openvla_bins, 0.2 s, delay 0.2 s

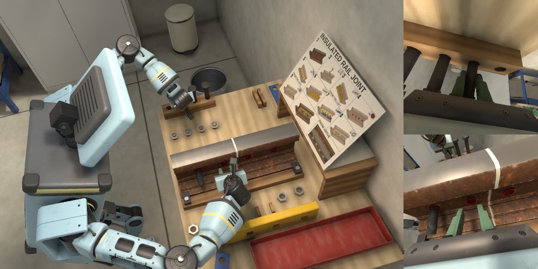R 94 139 1380, -12 -27 96, 97 -25 5, 31. L -100 -168 1698, -9 -11 99, -96 26 -6, 23. Base. Camera 1316, -12 -60 -79

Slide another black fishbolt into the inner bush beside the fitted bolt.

128 128 128 128 128 128 73 125 114 109 128 128 128 22 128 128 128
